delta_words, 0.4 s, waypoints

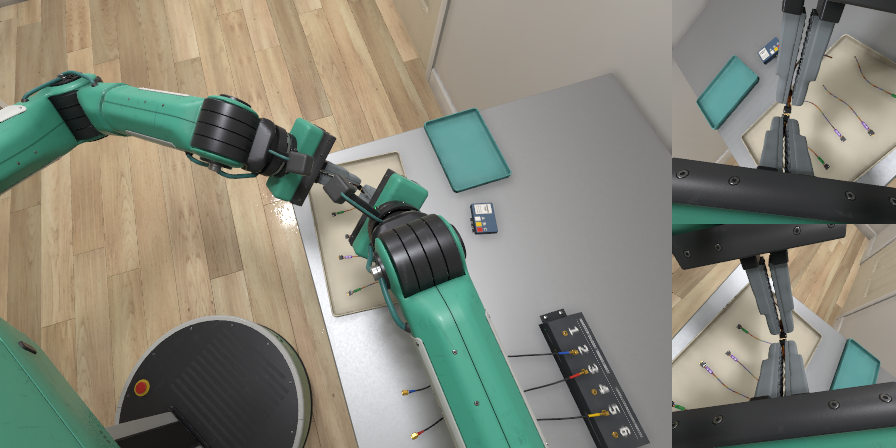R 17 520 242, -21 72 67, 49 -51 71, 4. L -12 532 270, 73 68 -1, -50 52 -70, 4. Camera 685, -6 93 35, 100 6 0

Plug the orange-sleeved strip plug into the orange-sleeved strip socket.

R right 2 near 2 close 4 L right 0 tipaway 0 close 4
